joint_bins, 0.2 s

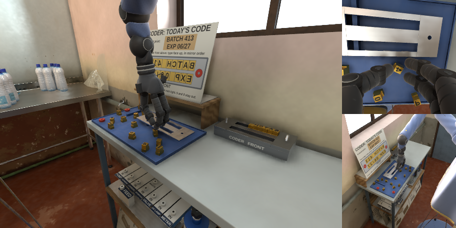R joints 116 25 -127 124 -62 1 -93, 630 -116 64, 9 -8 -99, 10 -99 9, 19, tips 0 -21 176, 15 20 178, -15 20 178. Torso joints 638. Base. Camera 313 -606 320, 58 73 -36, 78 -63 -2

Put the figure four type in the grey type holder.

126 128 127 128 128 126 128 31 128 128 128 128 128 128 128 128 128 128 128 128 128
